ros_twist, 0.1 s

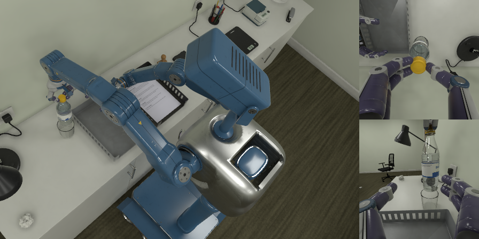R 621 169 208, 0 100 0, 100 0 0, 84, tips 0 -51 146, 12 50 147, -12 50 147. L 659 311 338, 0 -2 -100, 6 100 -2, 21, tips 0 20 145, 12 -19 146, -12 -19 146. Camera -5 667 1501, 19 -49 -85, -71 -67 23

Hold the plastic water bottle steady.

right_twist: {linear: {x: 0.000, y: 0.000, z: 0.000}, angular: {x: 0.00, y: 0.00, z: 0.00}}
right_gripper: {position: 0.084}
right_thumb: {thumb_x: 0.000, thumb_y: 0.000, thumb_z: 0.000}
right_index: {index_x: 0.000, index_y: 0.000, index_z: 0.000}
right_middle: {middle_x: 0.000, middle_y: 0.000, middle_z: 0.000}
left_twist: {linear: {x: -0.074, y: -0.102, z: -0.001}, angular: {x: 0.02, y: -0.03, z: 0.46}}
left_gripper: {position: 0.006}
left_thumb: {thumb_x: 0.000, thumb_y: 0.000, thumb_z: 0.000}
left_index: {index_x: 0.000, index_y: 0.000, index_z: 0.000}
left_middle: {middle_x: 0.000, middle_y: 0.000, middle_z: 0.000}
